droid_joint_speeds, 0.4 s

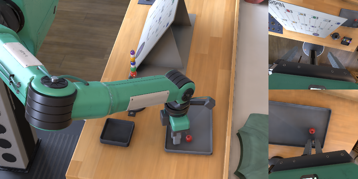R joints 104 48 -123 98 -84 67 27, 603 -306 873, 1 0 -100, 33 -94 0, 13. L joints 120 31 -81 112 -57 102 -94, 420 80 1219, 0 0 -100, 0 -100 0, 110. Torso joints 606. Camera 652 -1160 1901, -14 70 -70, 99 16 -3

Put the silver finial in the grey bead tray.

[-0.04, -0.01, 0.00, -0.02, -0.02, -0.03, 0.00, 1.00, 0.00, 0.00, 0.00, 0.00, 0.00, 0.00, 0.00, 0.00, 0.000]
